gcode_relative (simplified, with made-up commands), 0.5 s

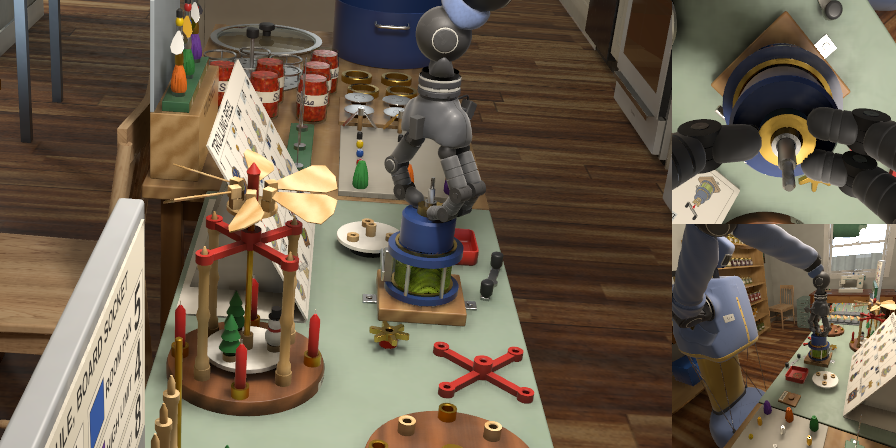R 660 87 155, -3 1 -100, -78 62 3, 27, tips 0 -26 158, 15 24 160, -15 23 160. Base. Camera 643 1600 807, 9 -91 -41, -99 -13 7

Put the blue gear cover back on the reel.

G91 G1 X0.2 Y-0.3 Z-6.0 A0.0 B0.0 C0.0 S11.8
